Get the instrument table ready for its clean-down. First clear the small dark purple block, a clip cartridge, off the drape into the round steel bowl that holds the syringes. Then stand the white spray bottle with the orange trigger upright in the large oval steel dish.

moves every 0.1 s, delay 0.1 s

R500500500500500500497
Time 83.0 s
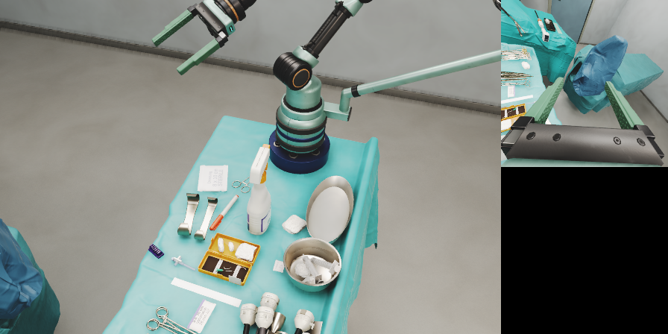C544 R456632475422539452439470574080

R499510496501499497500
R498526490503498493494
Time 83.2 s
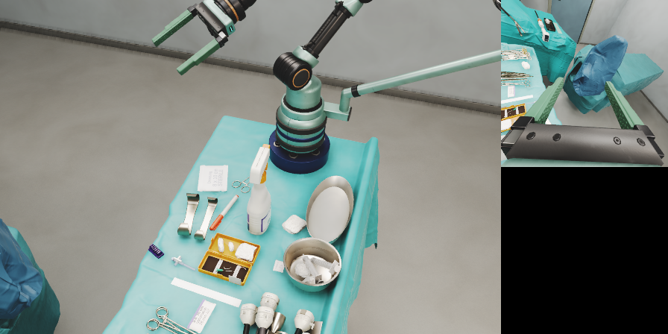C544 R455634475423541452439470573078

R497539484505497489500
R497547481506497487496
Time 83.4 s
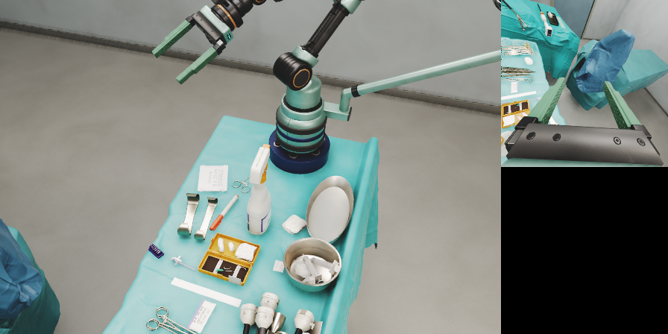C544 R455642472427548452435473571074

R497550480506497486500
R497551480506498487497
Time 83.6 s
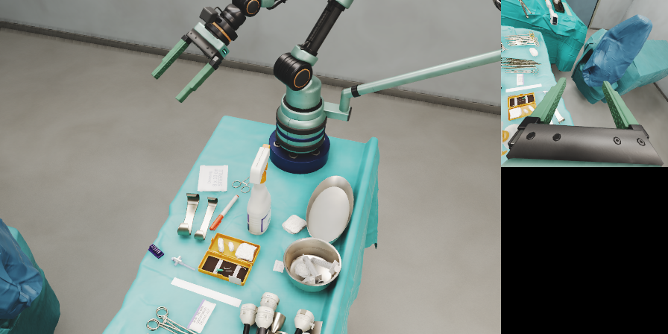C544 R454653467433558453431476568070

R497550480506498488500
R497550480505498489496
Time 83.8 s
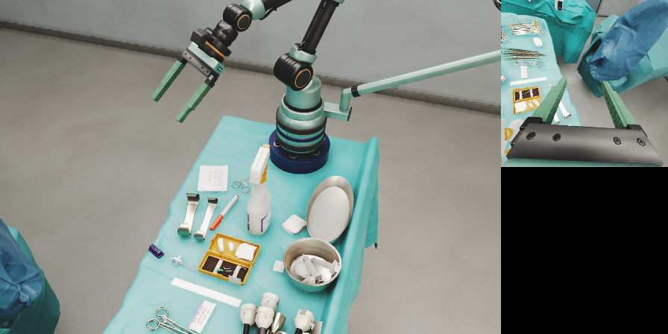C544 R453664463440566455428480566067

R497549479505498490500
R497548479504498492496
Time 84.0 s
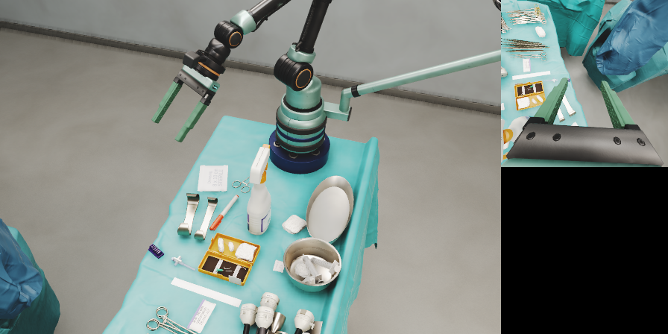C544 R452675458446572457426483564063

R496548480503498493500
R496548480502499495497
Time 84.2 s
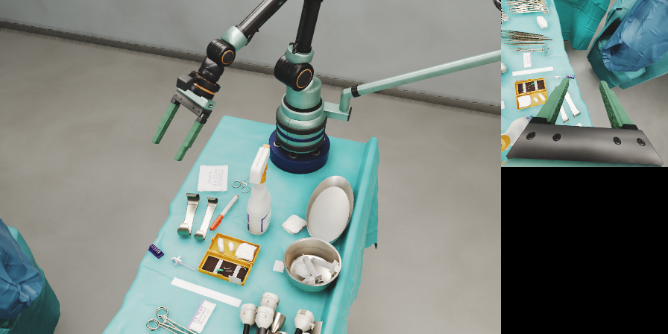C544 R451685454450576458424485563059

R496547479500499496500
R495547478499499498496
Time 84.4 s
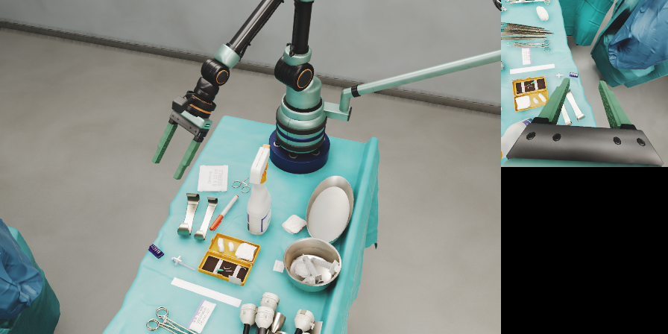C544 R450696450453578458423487563056

R494547478498499500500
R494546479497499500500
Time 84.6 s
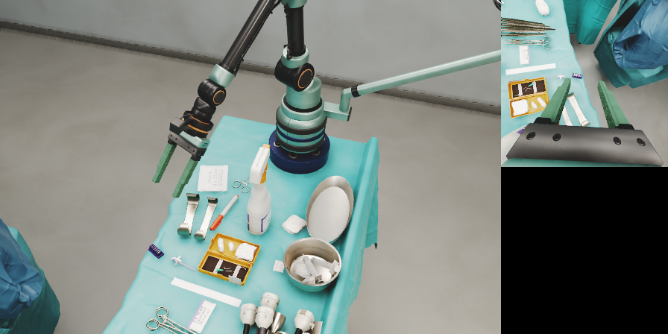C544 R449706445454578457423488562052

R493546480
R491547482498500500500
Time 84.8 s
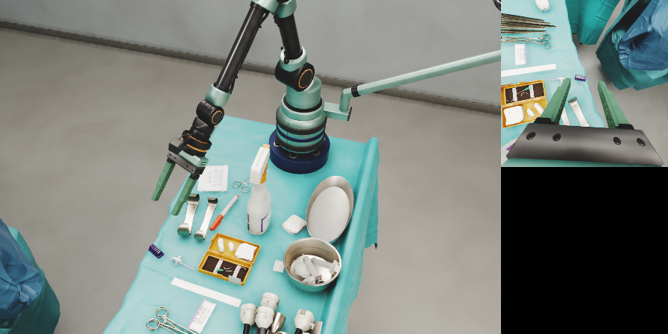C544 R447716441454577456422489562052

R491542485
R491534489
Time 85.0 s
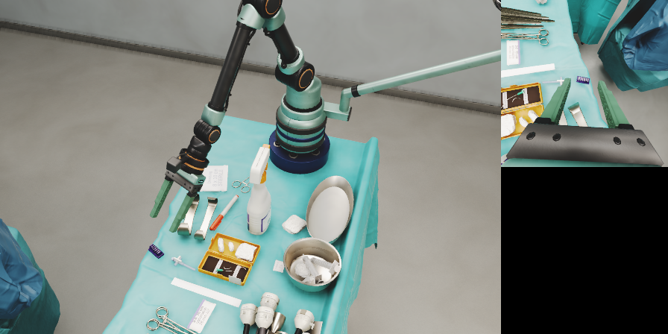C544 R445726437454577455422490562052

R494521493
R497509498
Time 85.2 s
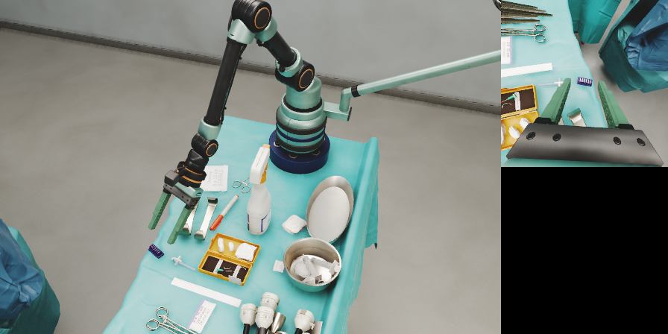C544 R444731436454577455422490562052

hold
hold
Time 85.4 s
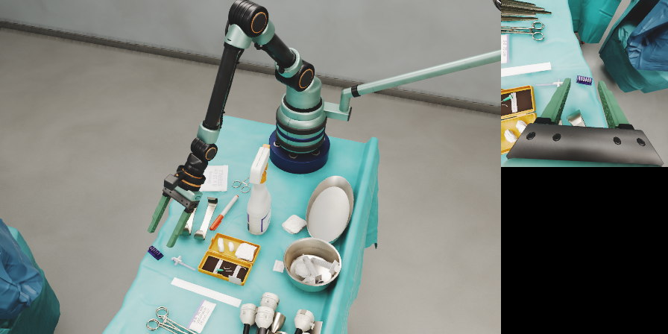C544 R443732436454577455422490562052

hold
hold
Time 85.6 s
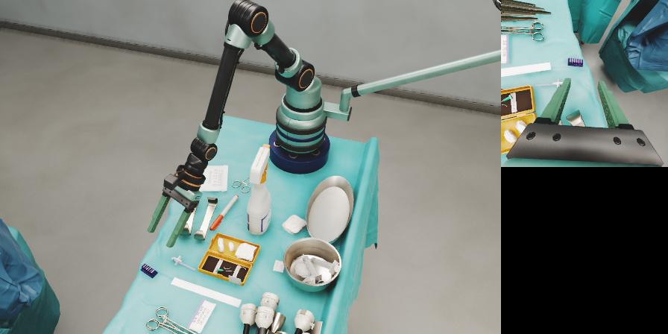C544 R443732436454577455422490562052

R496498484499498501497
R492497469499497501500
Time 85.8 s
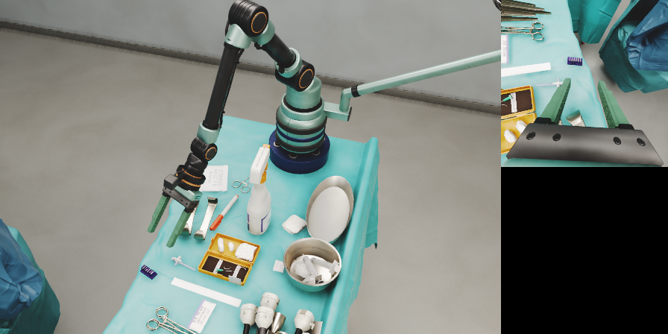C544 R443731433454576454422490561052

R492498466499496501500
R494498471499497501500
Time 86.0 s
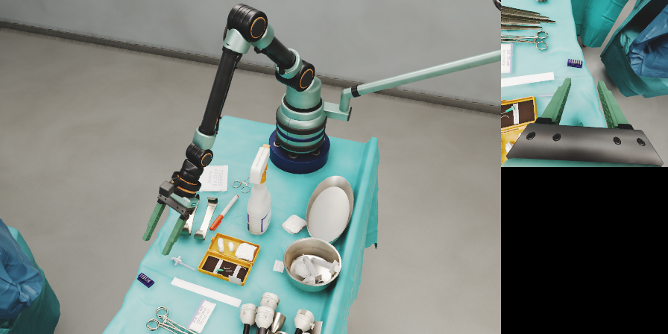C544 R441731426455576452420490559049

R497498482499498501500
hold
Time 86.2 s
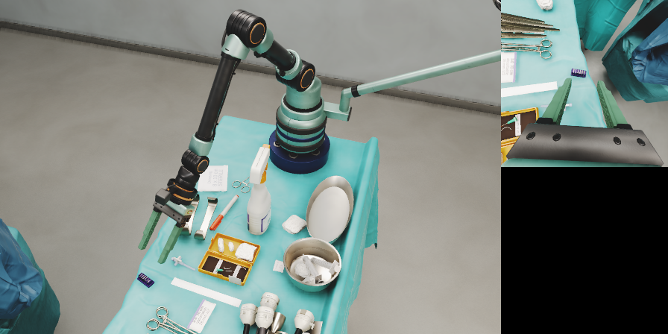C544 R440730422455575451419490558049

hold
hold
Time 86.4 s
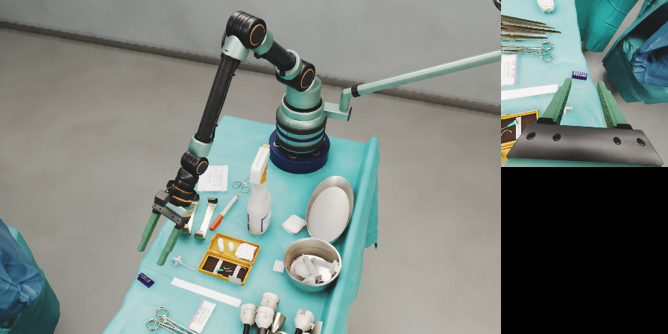C544 R440730421455575451419490558049

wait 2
R499500493500499500500
R498500486
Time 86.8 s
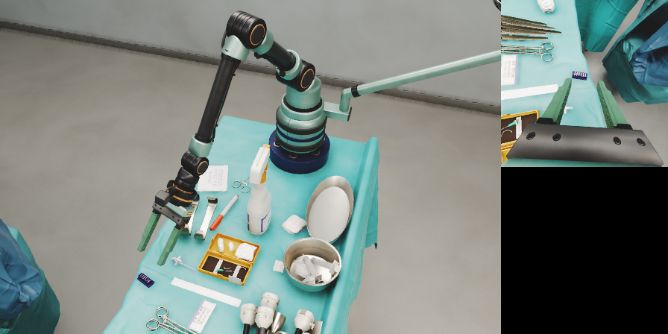C544 R440730420455575451419490558049

R498500485499498500500
R498500488
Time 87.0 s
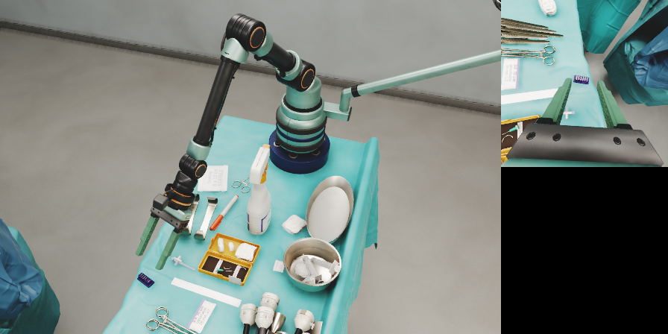C544 R439730417456575450418490557049

R499500493
hold
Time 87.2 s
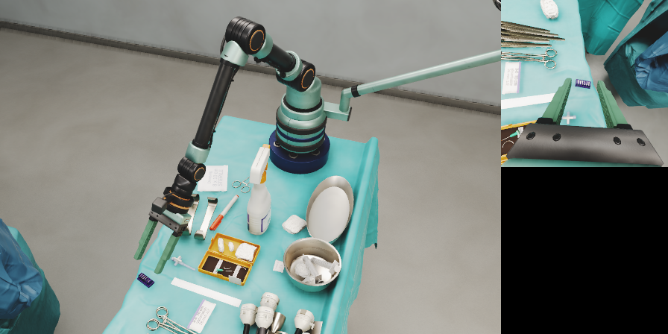C544 R439730415456574450418490556049

hold
R500500500
R499502499
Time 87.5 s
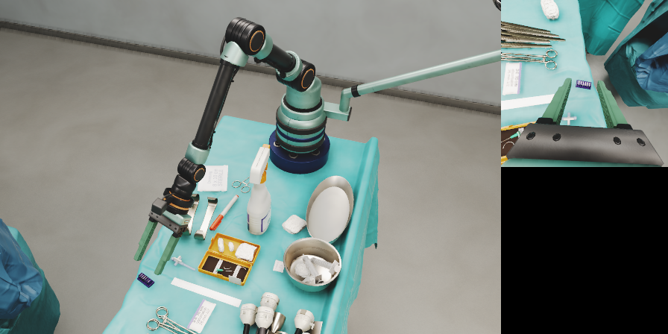C544 R439730415456574449418490556049

R496512497
R493522495
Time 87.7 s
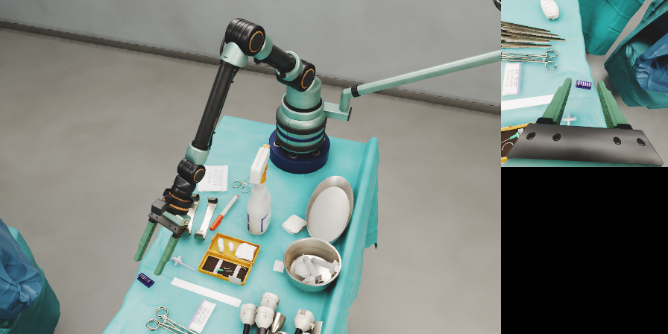C544 R439732415456574450418490556049

R493523495
R494519495
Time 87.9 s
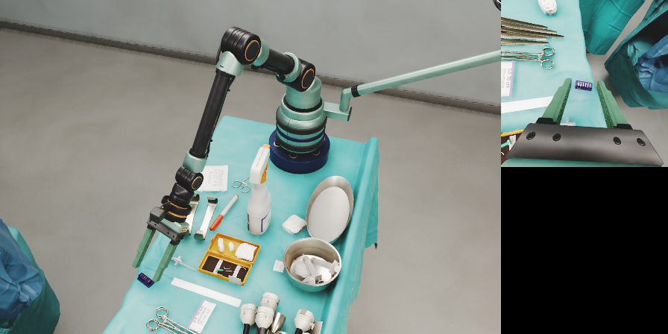C544 R437738413456574450418490556049

R496511497500500500500
R498505499
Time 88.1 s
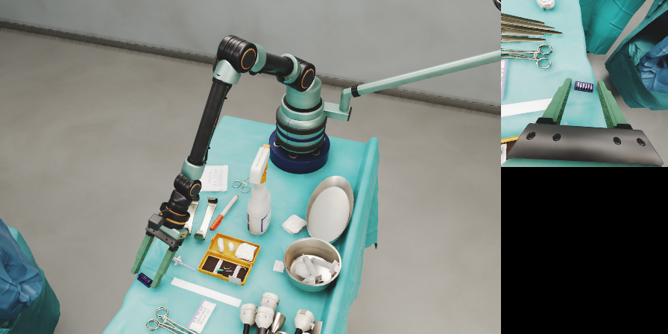C544 R436740413456574450418490556049

hold
hold
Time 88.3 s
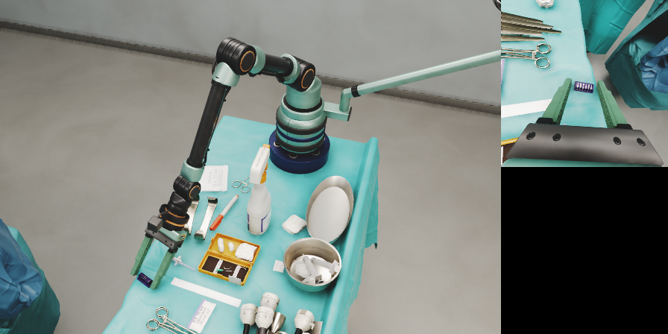C544 R436741412456574450418490557049

R500500500
R500500500500500500460
R500500500500500500460
R500500500500500500460
